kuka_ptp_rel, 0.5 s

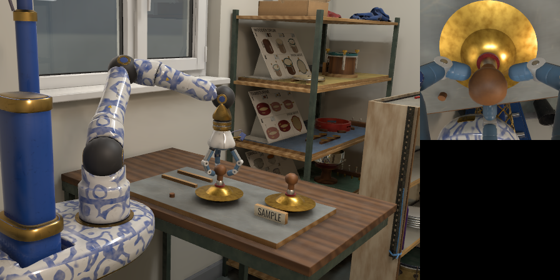R joints -46 50 -85 111 53 73 73, 459 -87 969, -1 0 -100, -65 -76 1, 47, tips 0 -32 134, 27 16 133, -27 15 133. Torso joints 523. Base. Camera -712 -1019 1433, 75 62 -23, 65 -76 3

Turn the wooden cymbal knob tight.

PTP_REL {A1 3.55, A2 -11.56, A3 11.58, A4 -0.39, A5 -11.85, A6 -9.19, A7 -52.10}
GRIP(50.1)
